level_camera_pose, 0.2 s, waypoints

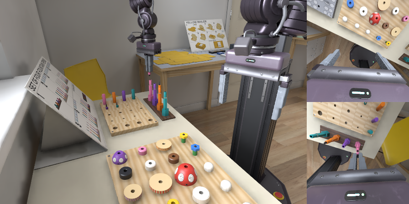R -27 248 913, 0 100 0, -71 0 70, 5. L 208 205 417, 0 100 0, -69 0 73, 110. Camera 1133, -1 42 91, 100 3 0
R493562478500600500429500570005 L552551354500600500431500573110

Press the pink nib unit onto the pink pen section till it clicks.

R494565478500600500428500570000
